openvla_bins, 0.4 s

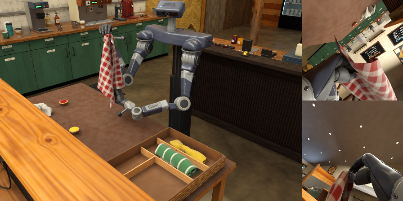R -263 -404 1649, 7 53 -84, 1 -85 -53, 0, tips 15 43 122, 20 57 125, 4 54 124, -13 50 122, -27 52 110. L -241 -76 1780, -38 -92 2, 55 -24 -80, 0, tips 13 -40 125, 19 -53 126, 5 -49 126, -13 -47 122, -28 -49 109. Base. Camera 964, 0 -90 -44

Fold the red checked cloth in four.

123 133 134 133 134 129 0 128 128 128 128 128 128 128 128 128 128 128 128 128 128 128 140 121 110 94 111 128 0 128 128 128 128 128 128 128 128 128 128 128 128 128 128 128 128 128 128
